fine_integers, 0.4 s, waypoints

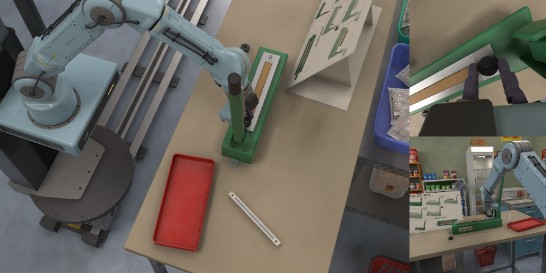R 662 86 94, 33 -10 -94, -30 -95 -1, 29. Base. Camera 823 -599 1329, -18 42 -89, 94 34 -3
66201,8624,9414,30137,-4613,5350,2852,0,0,0

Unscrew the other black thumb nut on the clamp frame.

67380,8439,9459,26526,-13074,4730,3731,2,15,2
